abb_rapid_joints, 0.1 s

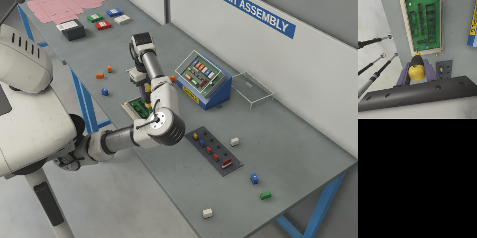R joints 49 114 -66 117 -58 99 -18, 593 108 191, 1 -1 -100, 100 6 1, 31. Torso joints 554. Base. Camera 111 -853 1044, 40 62 -68, 83 -55 -1
MoveAbsJ [49.4,114.3,-66.2,117.3,-57.9,98.7,-18.3], vmax, fine, tool0;
g_MoveTo 31.3;
Set_torso [554.3];
Set_base [0.0,0.0,0.0];

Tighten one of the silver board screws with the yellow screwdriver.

MoveAbsJ [49.5,114.7,-66.7,117.3,-57.5,98.2,1.9], vmax, fine, tool0;
g_MoveTo 21.8;
Set_torso [552.2];
Set_base [0.1,0.0,0.0];
